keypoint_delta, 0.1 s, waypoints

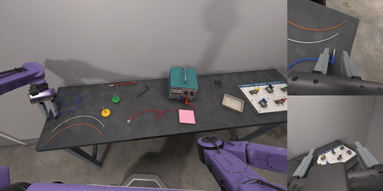R 604 324 198, 49 7 87, 87 -13 -48, 94. L -459 560 308, 18 79 -59, -96 0 -30, 31. Base. Camera 1446, 0 80 61, 100 0 0

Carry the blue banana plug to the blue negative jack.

R499500500 L502508498504500502496500498 B500500501
